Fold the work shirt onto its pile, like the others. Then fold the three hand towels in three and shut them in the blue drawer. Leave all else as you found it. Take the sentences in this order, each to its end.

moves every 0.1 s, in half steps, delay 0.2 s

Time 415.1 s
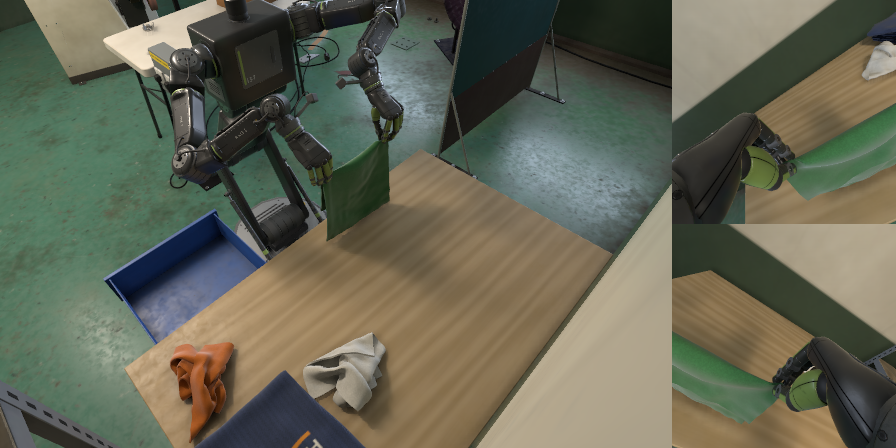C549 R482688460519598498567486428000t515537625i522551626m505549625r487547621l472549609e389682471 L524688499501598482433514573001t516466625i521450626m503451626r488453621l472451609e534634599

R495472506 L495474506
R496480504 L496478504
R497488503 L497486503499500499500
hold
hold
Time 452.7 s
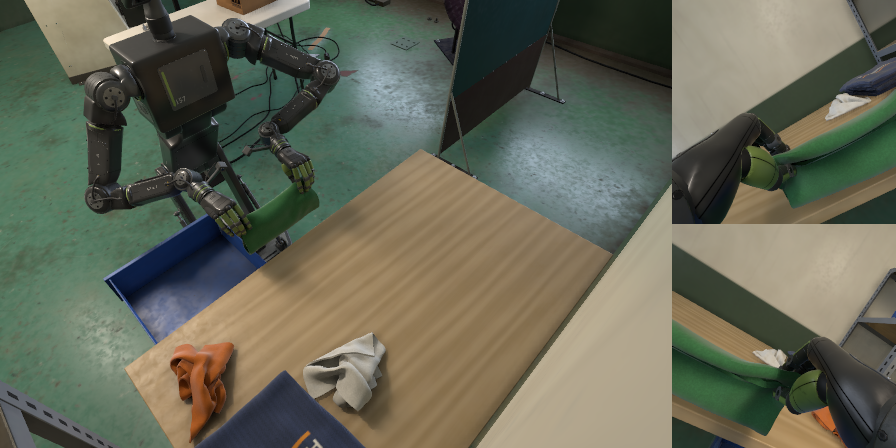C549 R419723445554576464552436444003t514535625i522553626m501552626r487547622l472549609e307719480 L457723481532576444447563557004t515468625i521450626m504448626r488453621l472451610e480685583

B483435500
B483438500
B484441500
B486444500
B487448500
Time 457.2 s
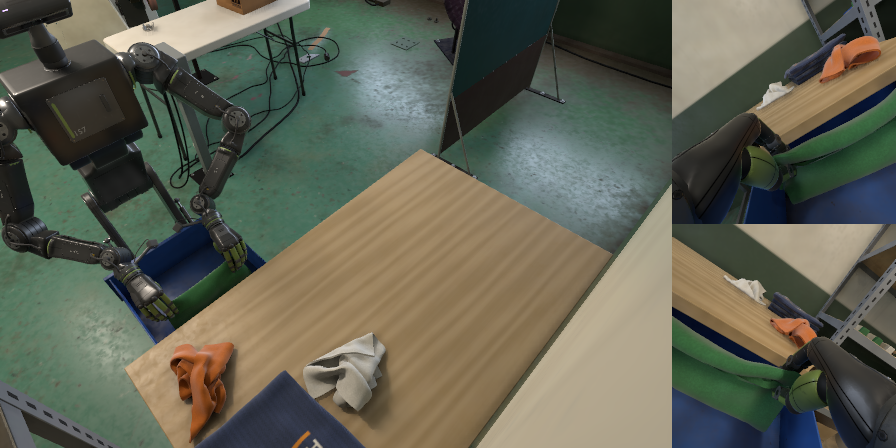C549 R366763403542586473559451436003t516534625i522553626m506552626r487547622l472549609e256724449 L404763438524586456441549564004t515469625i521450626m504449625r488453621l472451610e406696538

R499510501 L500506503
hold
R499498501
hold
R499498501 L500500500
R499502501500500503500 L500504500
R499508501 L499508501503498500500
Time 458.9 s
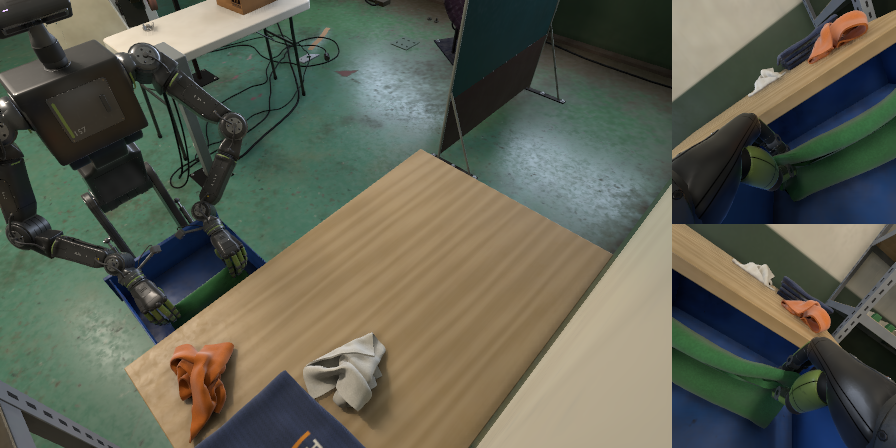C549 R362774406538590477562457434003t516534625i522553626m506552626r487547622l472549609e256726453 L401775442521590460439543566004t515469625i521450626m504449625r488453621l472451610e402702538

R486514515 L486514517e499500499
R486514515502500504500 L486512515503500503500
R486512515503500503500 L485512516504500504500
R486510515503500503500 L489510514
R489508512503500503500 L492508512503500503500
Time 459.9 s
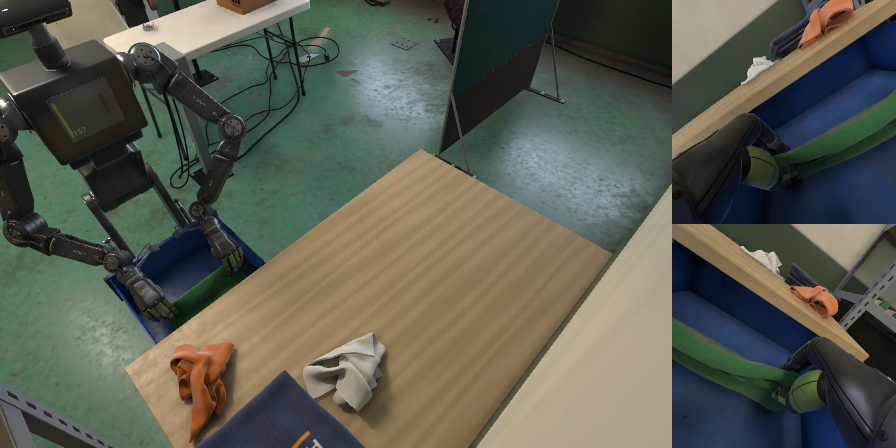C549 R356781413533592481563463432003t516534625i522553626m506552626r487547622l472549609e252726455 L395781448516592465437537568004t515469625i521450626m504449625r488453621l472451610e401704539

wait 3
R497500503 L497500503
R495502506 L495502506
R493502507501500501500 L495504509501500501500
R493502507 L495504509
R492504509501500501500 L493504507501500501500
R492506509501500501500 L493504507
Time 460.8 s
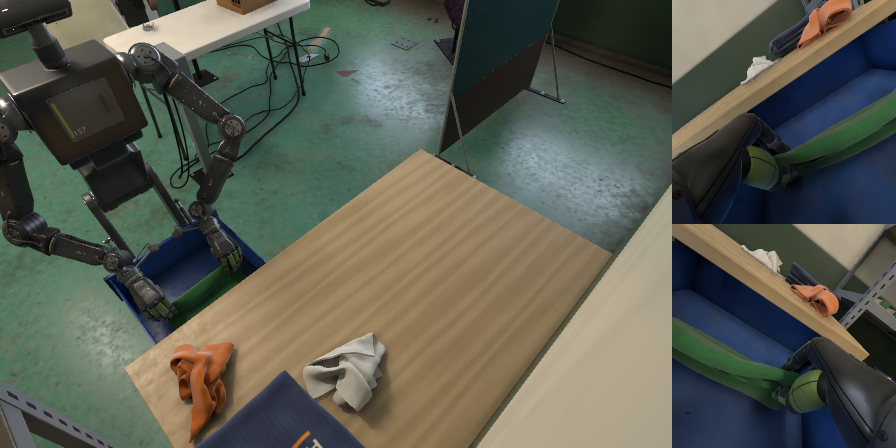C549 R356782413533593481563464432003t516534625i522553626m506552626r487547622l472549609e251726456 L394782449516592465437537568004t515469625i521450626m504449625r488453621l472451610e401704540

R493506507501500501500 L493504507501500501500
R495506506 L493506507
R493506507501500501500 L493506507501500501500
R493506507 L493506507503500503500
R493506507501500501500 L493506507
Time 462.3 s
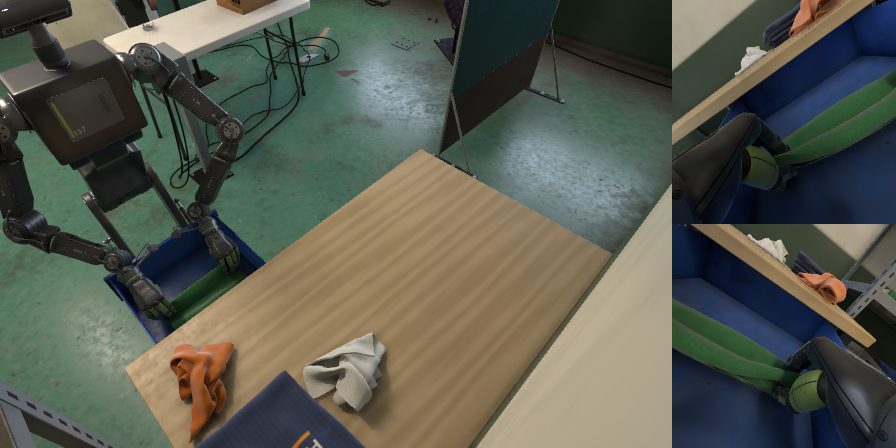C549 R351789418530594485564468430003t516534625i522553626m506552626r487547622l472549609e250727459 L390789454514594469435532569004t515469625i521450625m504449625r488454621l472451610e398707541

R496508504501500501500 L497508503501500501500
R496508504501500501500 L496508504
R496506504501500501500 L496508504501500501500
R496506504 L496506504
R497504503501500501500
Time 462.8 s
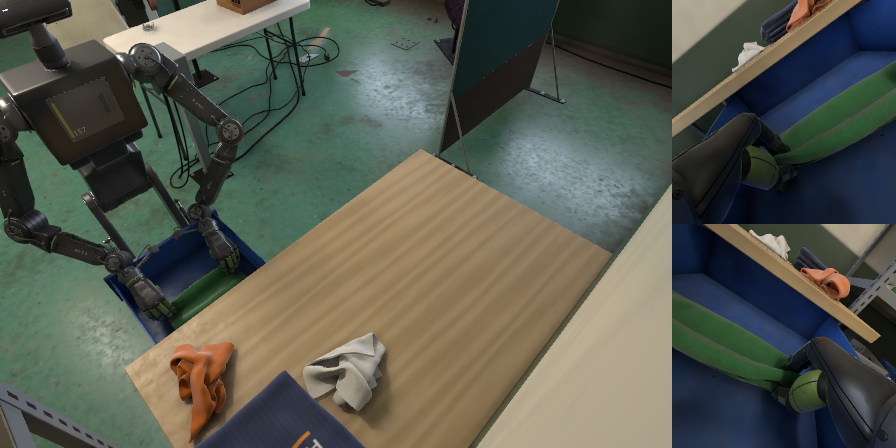C549 R350791419529595486565469430003t516534625i522553626m506552626r487547622l472549609e250727460 L389791455512595470435530570004t515469625i521450625m504449625r488454621l472451610e398708541

R497502500
hold
hold
R496500502t503533486i497483493m499491495r500503501l499503501 L497500503t504464485i498516493m500506497r499498500l499498500
R494498503t501513495i499500499m498506499r499511501l497514502 L496498504500502503500t502484494i500498500m500492500r499489502l497487502
R493498504t499489500i499518501m498520500r498530502l499527501 L496496504t500509499i500476502m500479501r499472502l498474501
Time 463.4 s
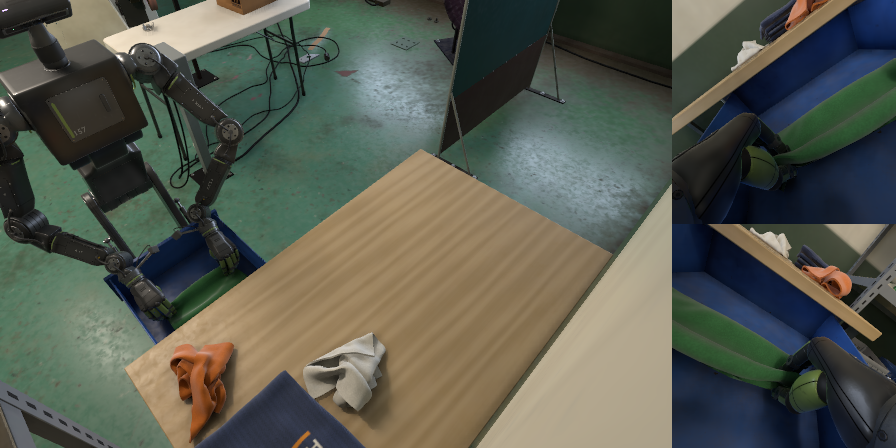C549 R350792419529595486565470430003t516534625i522553626m506552626r487547622l472549609e250727460 L389792455512595471435530570004t515469626i521450625m504449625r488454621l472451610e397708541

R495496506t499478500i500525500m499522500r499529500l501528499 L497494503t500519500i501470500m500477501r499469501l500473500
R496494504500498500500t499474500i498522498m499519499r501520499 L497492503t500523499i499473496m500481499r501477499
R497492503t500485499i499515498m500513499r502508498l502510498 L496492504t500514499i499485497m500487499r501490499l502491499
R496492504t500496499i499505499m500507499r501503499 L496492504t500503499i499496499m500494499l502495499
R497492506t500501500m500503500 L496492504i500501501r500499500
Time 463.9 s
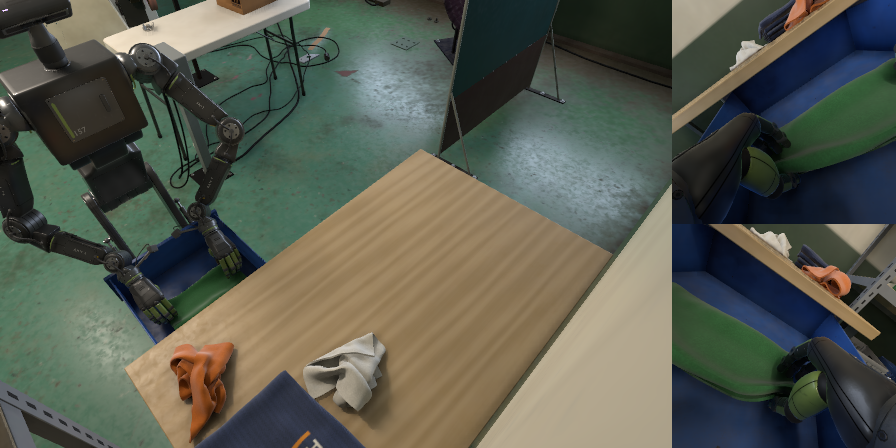C549 R349792420529595487565471430043t515517625i522575626m504574626r486577623l471579610e248727460 L388792456511595471435529570045t515484625i522423626m504426626r487422622l471422610e398708542

R497494506e496498493 L496492504
R496494504 L496494504
R496492504 L496494504
R496492504 L496494504
R496494504 L496494504
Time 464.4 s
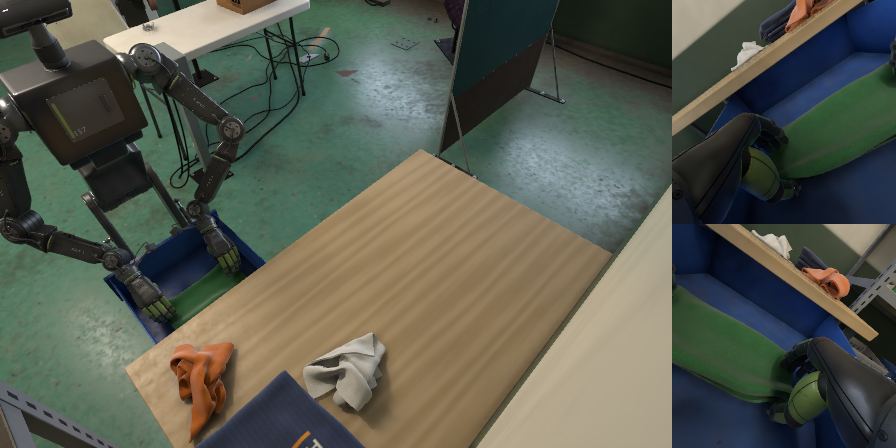C549 R348790421529595487565471430053t515513624i521580625m504581625r487580622l472583609e247727459 L387790457510595471435529570053t515487624i521420625m504420625r488419622l473418610e399707543

R496494504 L496494504
R497492503 L496492504
R497490503 L496490504
R496488504 L497488503
R495486506 L497484503
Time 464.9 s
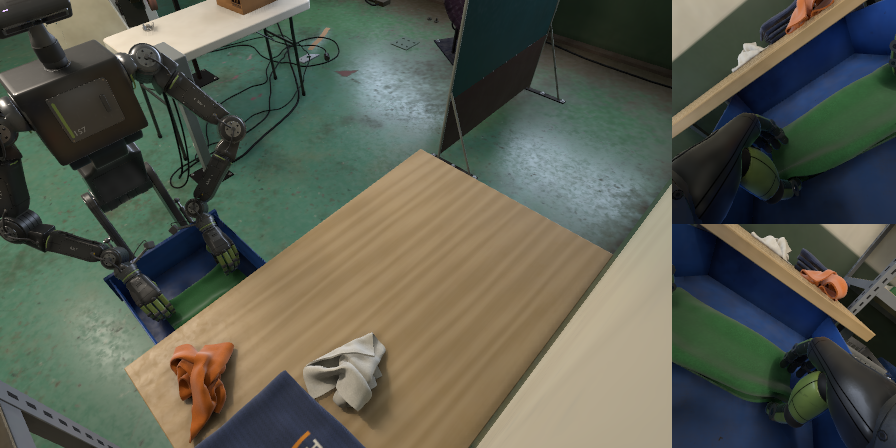C549 R347789422529595487565471430053t515513624i521580625m504581625r487580622l472583609e245726459 L386789458510595471435529570053t515487624i521420625m504420625r488419622l473418610e399707544

R496478504 L496478504
R496470504 L496470504e514486502
R497456503 L496456502e519480504
R499444501 L500444500e521476506
R503430497 L501432499e524470506
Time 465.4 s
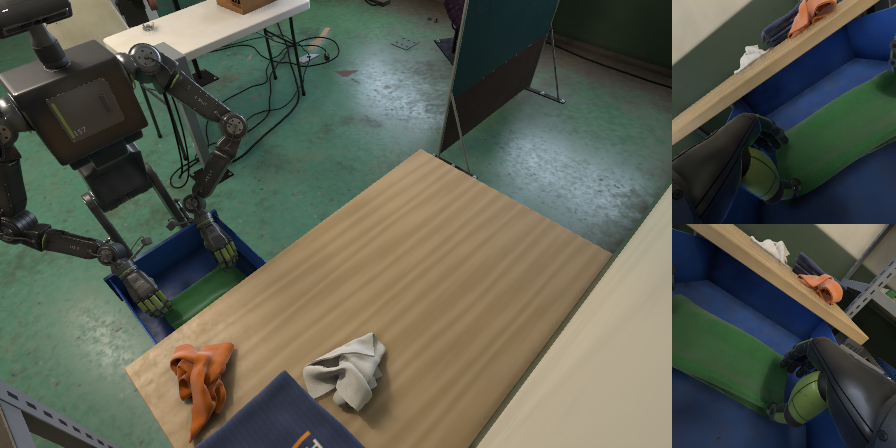C549 R346784423529595487565471430053t515513624i521580625m504581625r487580622l472583609e243725458 L385784459510595471435529570053t515487624i521420625m504420625r488419622l473418610e401705545

R506424497 L504422496e527466506
R508418494 L507418493e527464503
R508422494 L508424491e524466501
R504452496 L504452496e514478500
R501482499 L500482500
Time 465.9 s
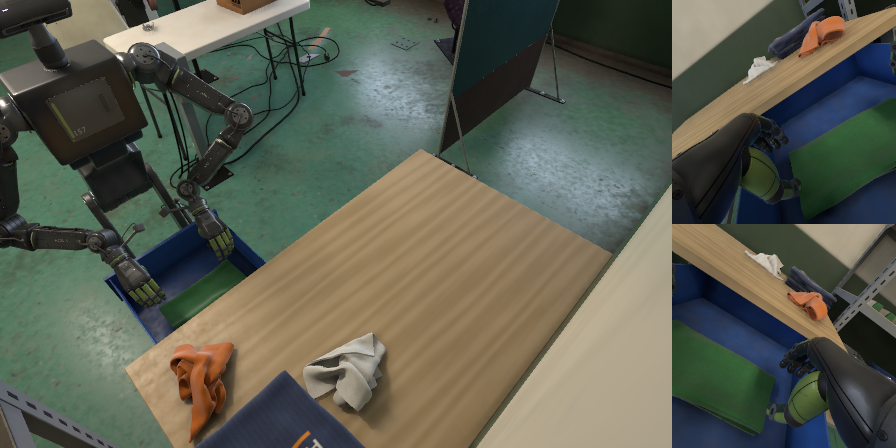C549 R347766422529595487565470430053t515513624i521580625m504581625r487580622l472583609e240722451 L386766458511595471435529570052t515487624i521420625m504420625r488419622l473418610e408697546

hold
hold
R493484493t500506500i500495500m500495500r500495500l500494500 L506484503t500495500i500505500m500504500r500505500l500504500
R485468481 L513468504499500499500
R475448468499502501500i500495500m500495500r500495500 L520448505498498496500t500495500i500505500m500504500r500505500
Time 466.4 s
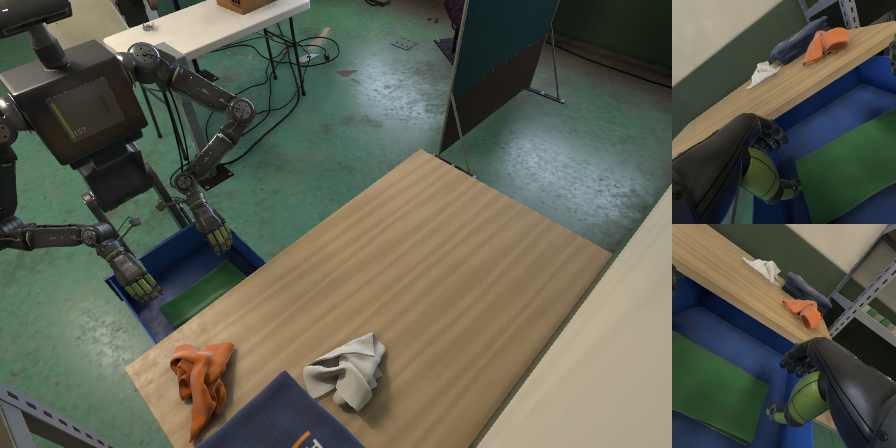C549 R348760421529595487565471430053t515513624i521580625m504581625r487580622l472583609e241721449 L387760457511595471435529570052t515487624i521420625m504420625r488419622l473418610e410694546

R466434457t500504500i500498500m500499500 L524434506498498496500i500501500m500500501l500503500e522464512
R462426453499500501500t501511498i500494499m500498499 L527428506498500496500t501488498i500506499m500502500l500502500e523456513
R459428453499500501500t500503500i500498500m500499500 L530430503498500496500t500497500i500502500m500501500e522458515
R459430453499498504500t500498500i500501500 L531430502501498496500t501490498i500507499m500504499
R457432452497496506500e464434447 L530432500504498496500t499505501i500498500m500501500
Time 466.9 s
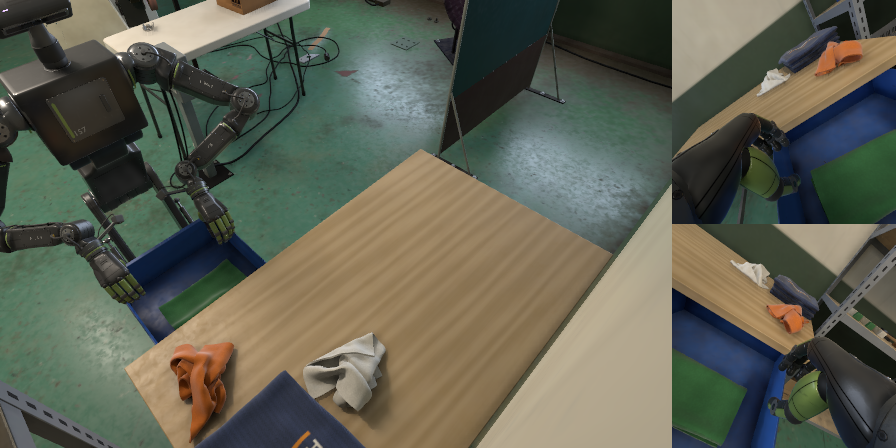C549 R341746412528595486565471430038t515521624i521574625m504575625r487575622l472577609e234713440 L392746458513594470435532570040t515480624i521426625m504423625r488425622l473423610e414686550

R457432449496496507500e464426450 L532434498507498496500
R456436448497494509500 L534438496507498496500
R453438448497494509500 L534438493507498496500
R453440451497494509500 L532442492507498496500t500501500
R463452460497496506500 L527452495506498497500
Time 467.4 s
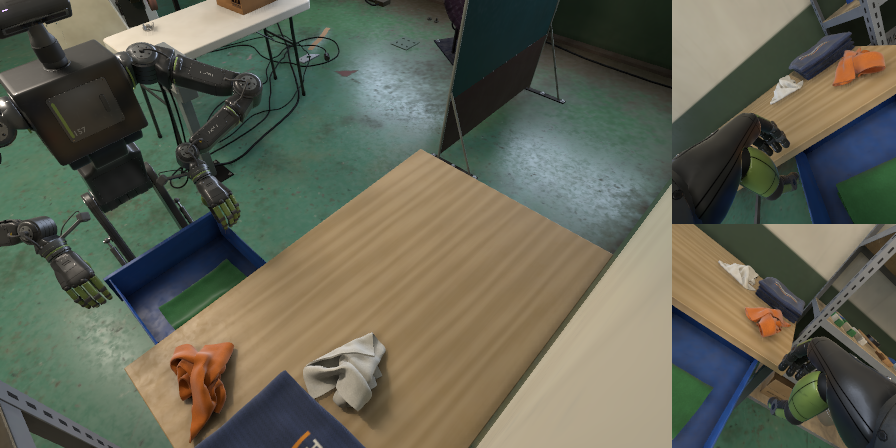C549 R329729398523596484569473433040t515520624i521575625m504574625r487575622l472577609e224695427 L402729458518595473436531570039t515480624i521427625m504426625r488425622l472423610e419676552

R474468473499496504500 L520468497504498498500
R487482488 L511484500
hold
R500498503
hold
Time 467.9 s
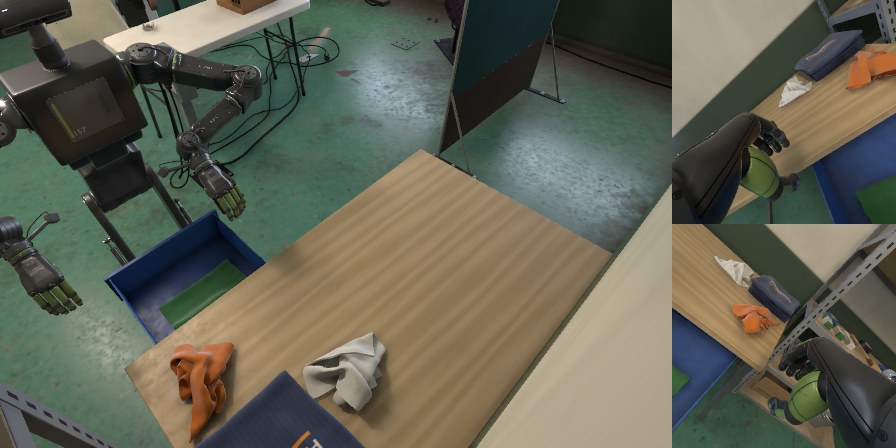C549 R320718388519597484573475436040t515520624i521575625m504574625r487575622l472577609e217681423 L408718456520596478435529570040t515480624i521426625m504426625r488425622l472423610e420669551

hold
hold
hold
R500500503
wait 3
B500502500
B501508499
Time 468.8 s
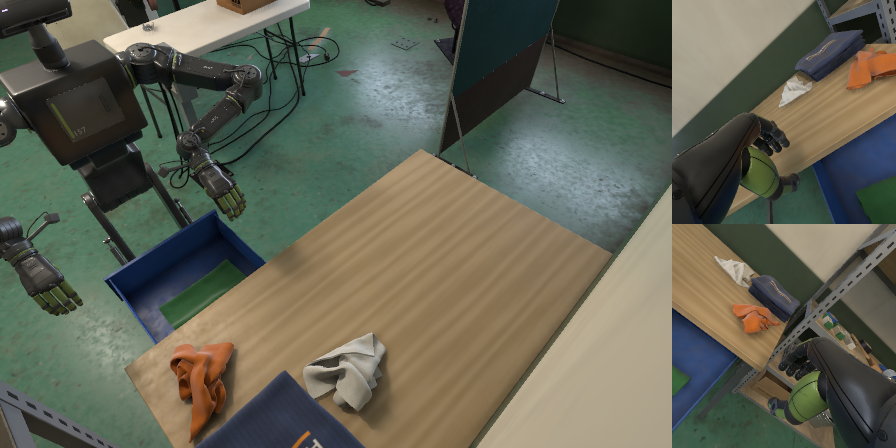C549 R320719388519597484573475436040t515520624i521575625m504574625r487575622l472577609e217681423 L408718456520596478435530570040t515480624i521426625m504426625r488425622l472423610e420669551

B503517497
B505526495
L507500507 B506535494
B507543493
B508549492
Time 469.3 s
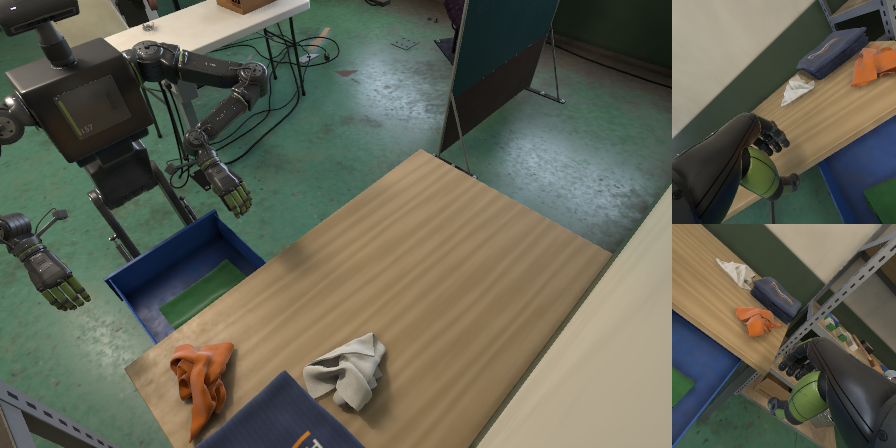C549 R326719393519597484572475435040t515520624i521575625m504574625r487575622l472577609e222681427 L414718459520595478436530571040t515480624i521426625m504426625r488425622l472423610e426669554

B509555491
B510559490
B511563490
B512565489
B512566489
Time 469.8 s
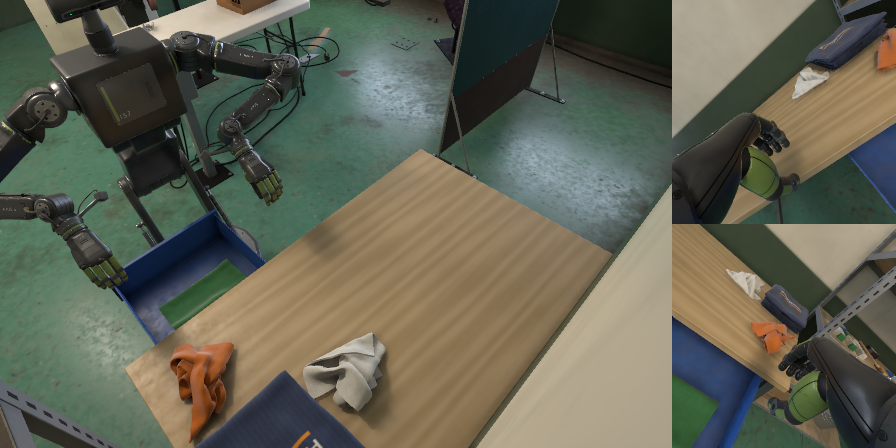C549 R346719408518597483570475433040t515520624i521575625m504574625r487575622l472577609e242681445 L436718471519595477438530573040t515480624i521426625m504426625r488425622l472423610e450669565

B511566489
B511565490
B510561490
B510557491
B509552491
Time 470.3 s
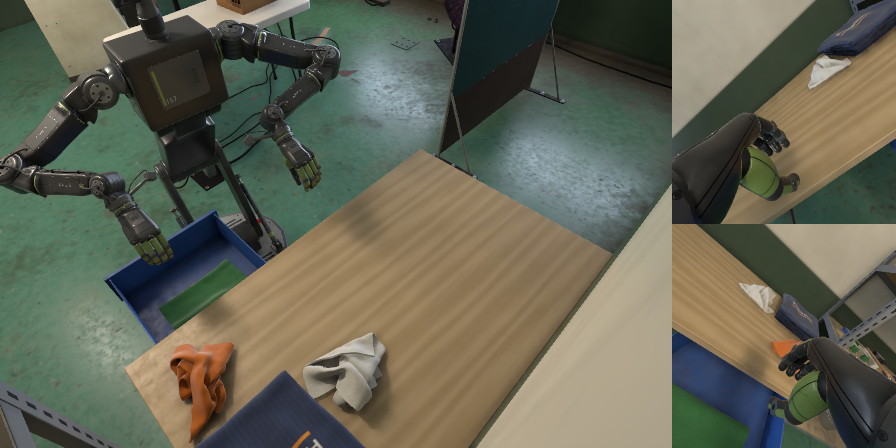C549 R372718425517597482567475430040t515520624i521575625m504574625r487575622l472577609e269681466 L465718485518596477441530575040t515480624i521426625m504426625r488425622l472423610e482669577

B508546492
B506538493
R494498501 B505531495
B504522497
B502513498
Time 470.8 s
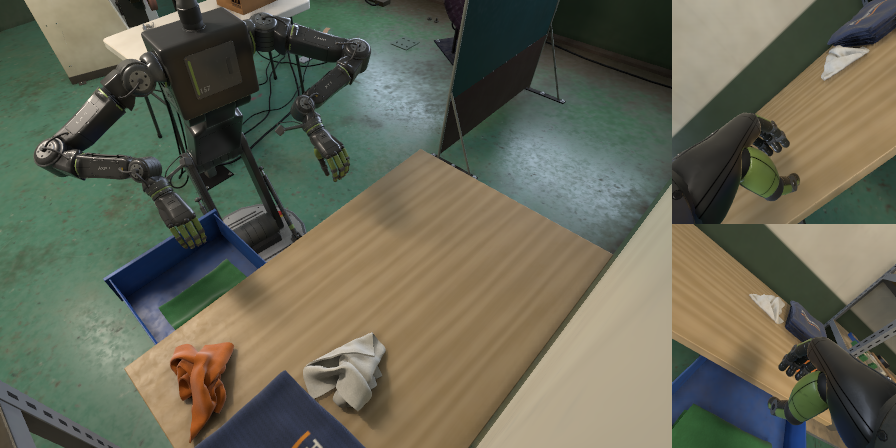C549 R391718437516597482565476428040t515520624i521575625m504574625r487575622l472577609e290681481 L485719494517596476443530577040t515480624i521426625m504426625r488425622l472423610e506669586

B501505498
B505502497
B513504493
B521508488
B528511483
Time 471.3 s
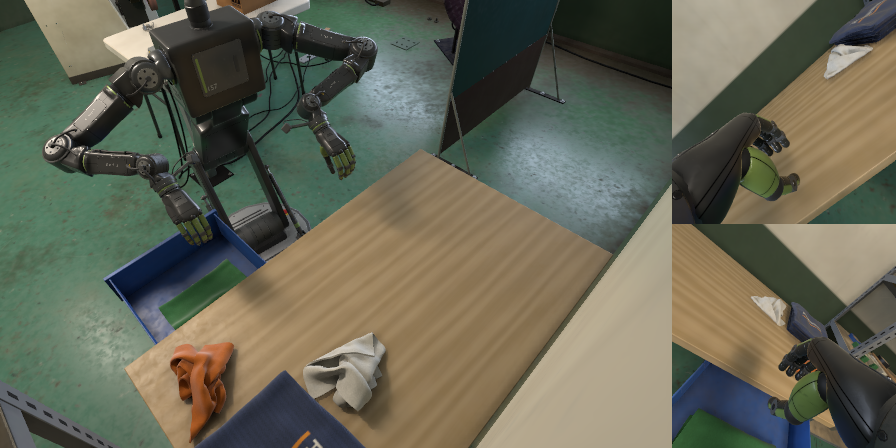C549 R393718438517597481564475427040t515520624i521575625m504574625r487575622l472577609e295680485 L488718494517595476445530578040t515481624i521426625m504426625r488425622l472423610e513669587

B535514480
B542516476
B548518473
B552520470
B555521468
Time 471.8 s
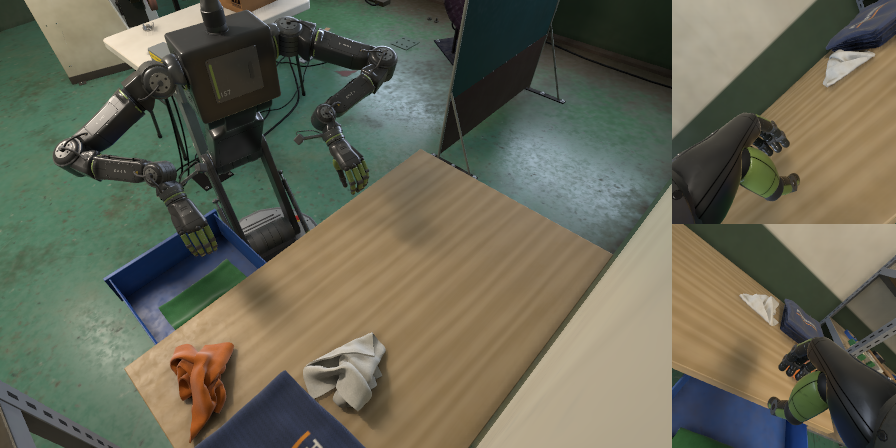C549 R400718427515597480559475423040t515520624i521575625m504574625r487575622l472577609e304681481 L499718476515595474450530581040t515481624i521426625m504426625r488425622l472423610e528669570

B557521467
B559521466
B559522466
B558522466
B556521468
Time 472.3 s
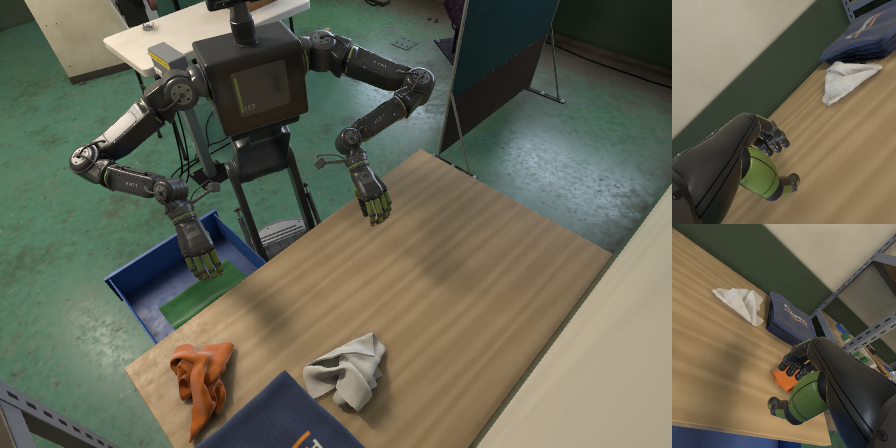C549 R408718407512597479549475416040t515520624i521575625m504574625r487575622l472577609e319681473 L512718444512596473461530587040t515481624i521426625m504426625r488425622l472423610e551669534

B553520469
B549518472
B544516475
B537514479
B530512482
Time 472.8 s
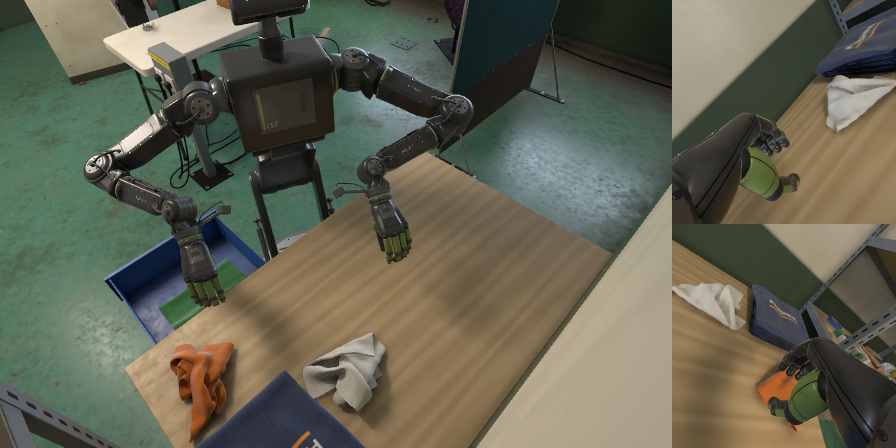C549 R413718388510597478539476411040t515520624i521575625m504574625r487575622l472577609e333680464 L521718412509596472471530591040t515481624i521426625m504426625r488425622l472423610e571669497

B523509486
B515506491
B507503496
hold
hold
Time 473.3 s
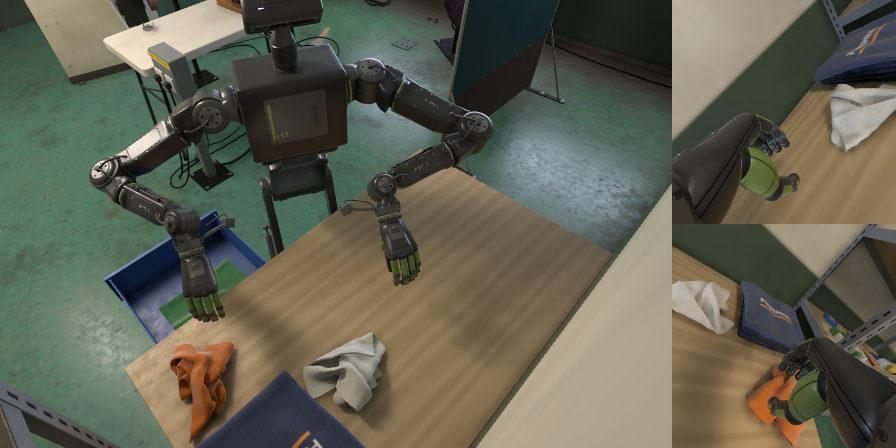C549 R415719379509597477534476409040t515520624i521575625m504574625r487575622l472577609e339680459 L524718398507596471476529592040t515481624i521426625m504426625r488425622l472423610e579669477

hold
hold
hold
hold
hold
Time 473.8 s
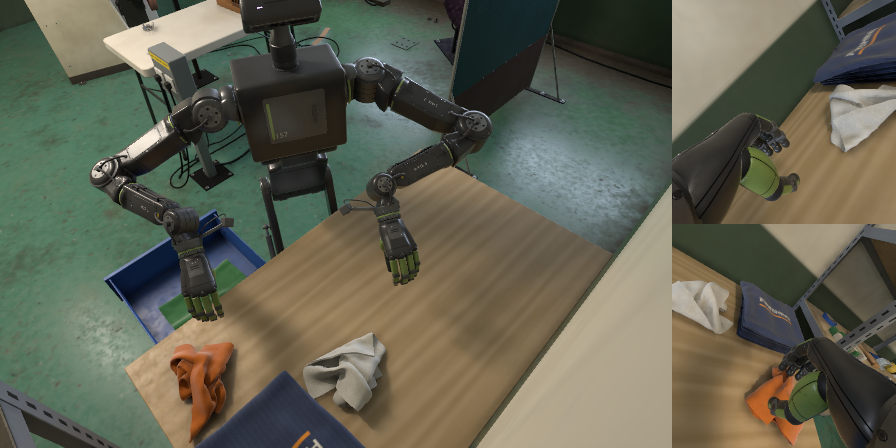C549 R414718379509597477534475409040t515520624i521575625m504574625r487575622l472577609e339681458 L523718398508596471476530592040t515481624i521426625m504426625r488425622l472423610e579669476

hold
hold
L498500491502500501500t500498500i500501500m500502500r500502500l500501500
L494504478504500501500t500495500i500503500m500505500r500505500l500504500
L489508466508500502500
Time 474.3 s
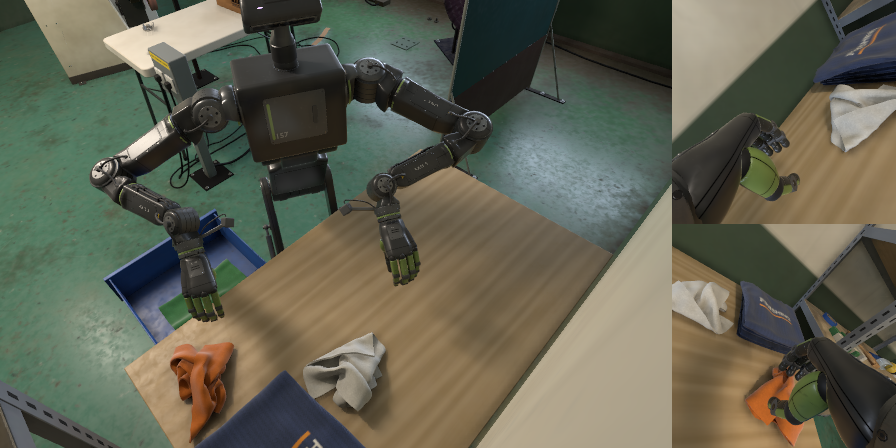C549 R414718379509597477534475409040t515520624i521575625m504574625r487575622l472577609e340681458 L523718398507596472476529592040t515480624i521426625m504426625r488425622l472423610e579669476

L486512459510500503500t501500500i500500501m500500501l500504500
L485516455510500503500t501494499i500503500m500501500
L484518452510500503500t500499500i500502500
L484520452510500503500t500493499i500503499m500503499
L483520454510502503500t500502500i500499500m499500500e465498461
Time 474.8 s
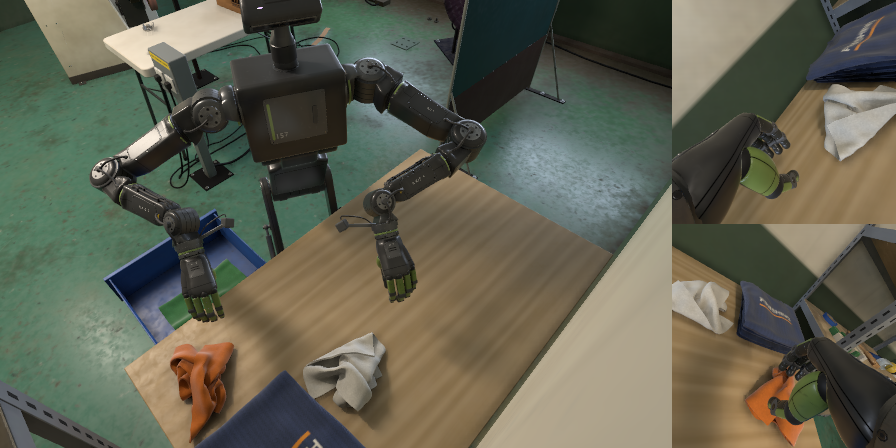C549 R414719379509597477534475409040t515520624i521575625m504574625r487575622l472577609e340681458 L520722387506598480475521595030t516475624i521430625m504430625r488430622l472428610e574670468

L483522454512502503500i500500501m500500501
L485524455512500503500t500503501i500500501
L484528458511500505500
L484528460511500505500
L484528460512500503500m500500499
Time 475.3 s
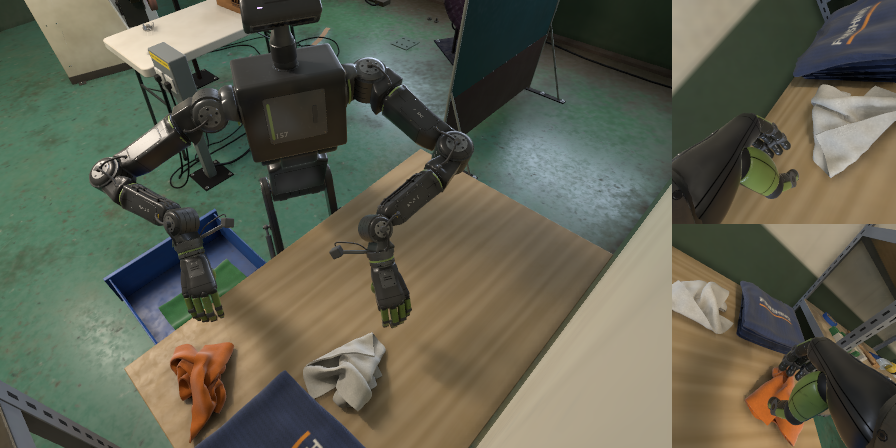C549 R414719379509597477534475409040t515520624i521575625m504574625r487575622l472577609e340680458 L515729374503600491475510596030t515475624i521431626m504430626r488430622l472428610e563671458

L484532460514500504500
L485532465514500504500
L486532469512500503500
L488526476508500502500
L494518484506500502500
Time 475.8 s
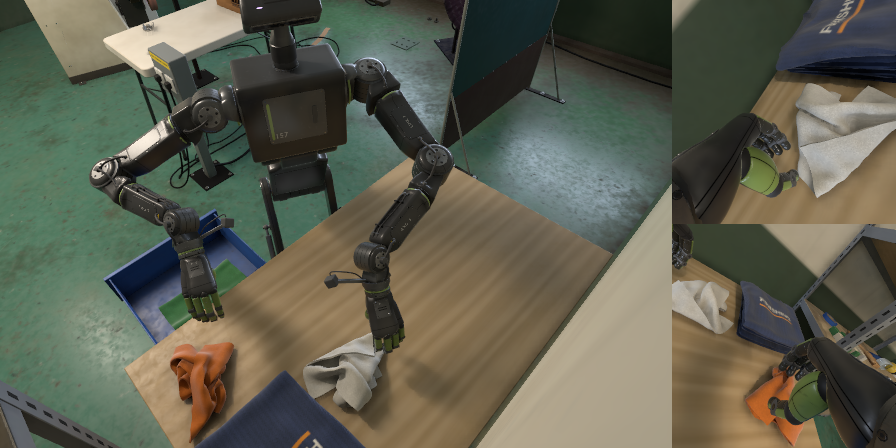C549 R414719379509597477534475409040t515520624i521575625m504574625r487575622l472577609e339680458 L510738364499600504475496597030t515475625i521431626m504431625r488430622l472428610e550674450

L498508493
hold
hold
hold
hold
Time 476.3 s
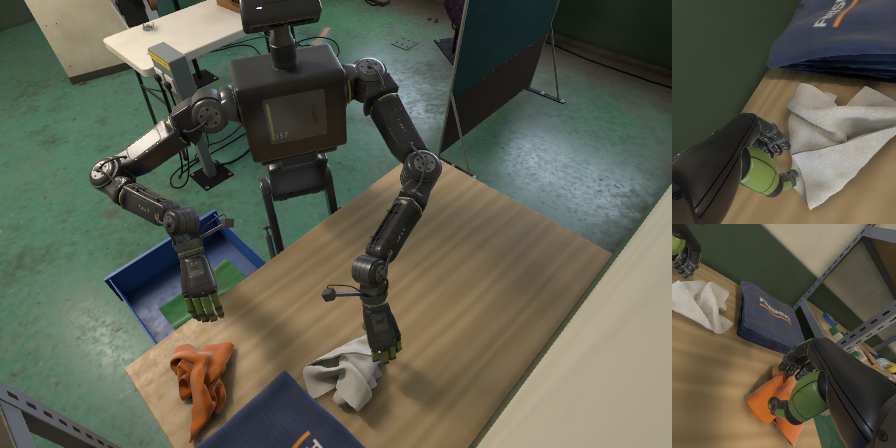C549 R414718379509597477534475409040t515520624i521575625m504574625r487575622l472577609e339680458 L508742361498600508476492597030t515475625i521431626m504431625r488430622l472428610e542676447

hold
hold
L503498503
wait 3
L501500502
L501506502
L499512504
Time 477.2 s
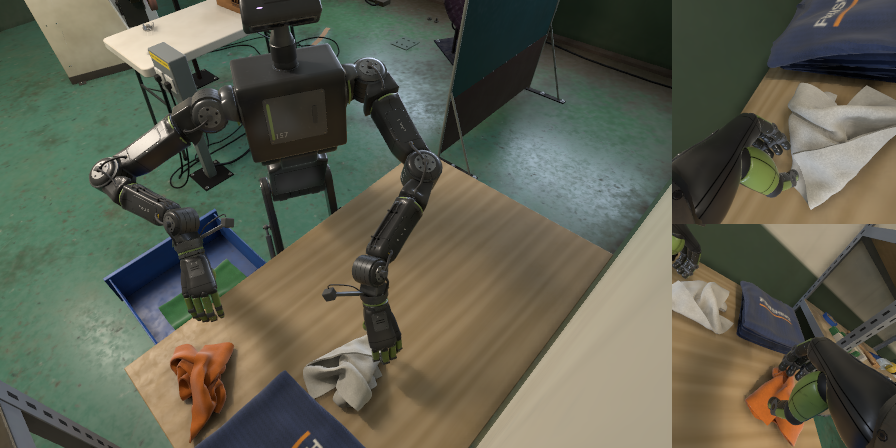C549 R414719379509597477534475409040t515520624i521575625m504574625r487575622l472577609e340681458 L508742361498600507476492597030t515475625i521431626m504431625r488430622l472428610e543676447

L499518502
L501520502500500500500
L501520502
L501520502
L501518502
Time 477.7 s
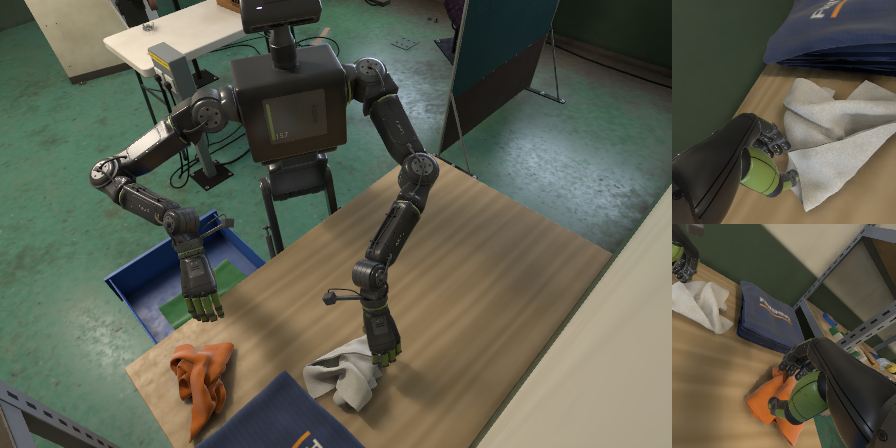C549 R414719379509597477534475409040t515520624i521575625m504574625r487575622l472577609e340681458 L508747361498600508476492597030t515475625i521431626m504431625r488430622l472428610e541678447

L501514502
L501510502e489500493
hold
L499498502500500500500
L501496502
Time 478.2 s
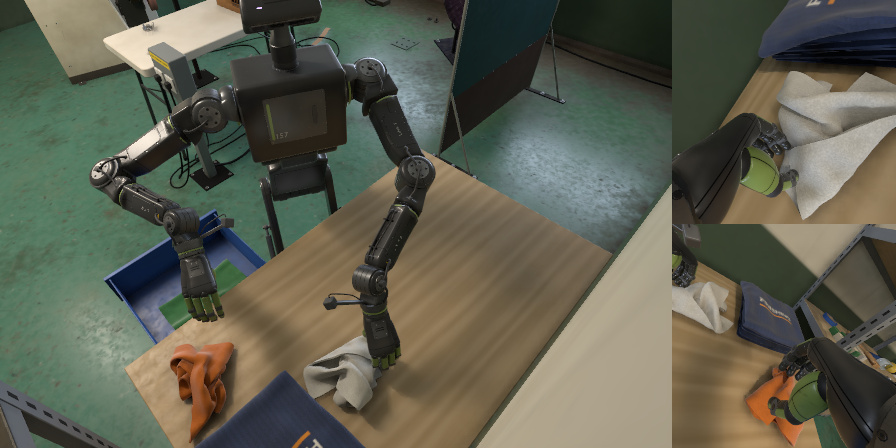C549 R414719379509597477534475409040t515520624i521575625m504574625r487575622l472577609e339681458 L508751361498600508475492597030t515475625i521431626m504431625r488430622l472428610e539680447

hold
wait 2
L501502502
L501508502
L501510502
L501506502
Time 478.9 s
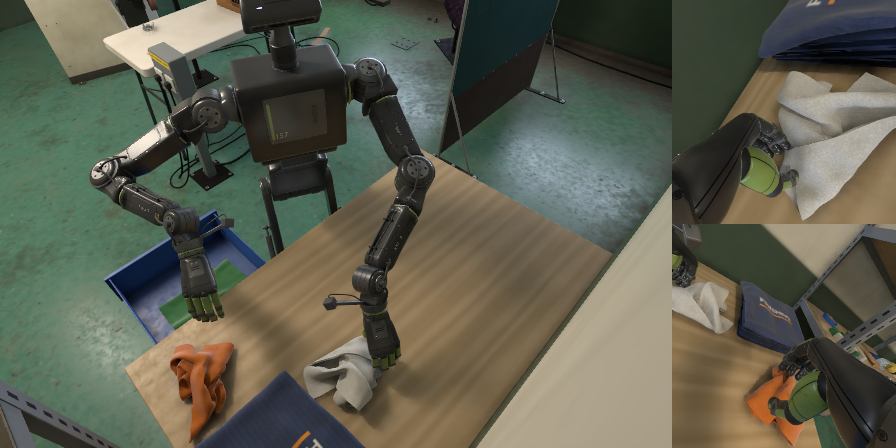C549 R414718379509597477534475409040t515520624i521575625m504574625r487575622l472577609e340681458 L508751360498600508475492597030t515475625i521431626m504431625r488430622l472428610e539679446

L501502502
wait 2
Li500499500
hold
L501502504499500502500t500494500i500505500m500504500r500505500l500505500
hold
L501502504i500506500m500504500r500505500l500505500
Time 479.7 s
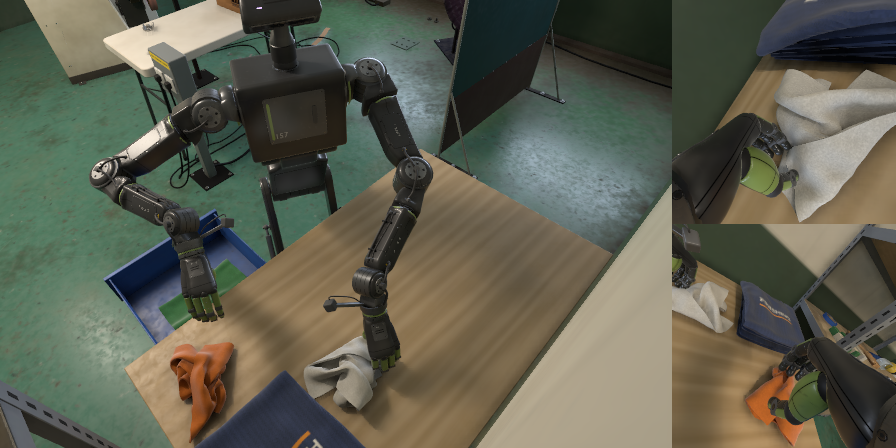C549 R414719379509597477534475409040t515520624i521575625m504574625r487575622l472577609e340681458 L508753360498600508476492597030t515475625i521431625m504431625r488430622l472428610e538680446

L501502502t500495500i500506500m500505501r500505500l500506500
Lt500495500i500506500r500505500l500506500
Lt500494500i500507500m500505500r500505500l500506500
L501500502t500494499i500508499m500506499r500505500l500506500
Lt500493499i500509499m500506499r500505500l500506500
